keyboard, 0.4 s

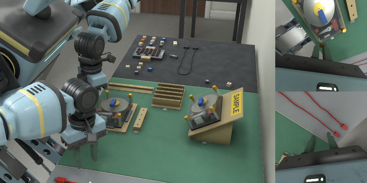R -143 692 798, 0 100 0, -81 0 -59, 39. L -146 673 1058, 0 100 0, 54 0 -84, 12. Base. Camera 765, 0 51 86, 100 0 0

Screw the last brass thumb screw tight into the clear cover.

L> a1 f8 q2 x11
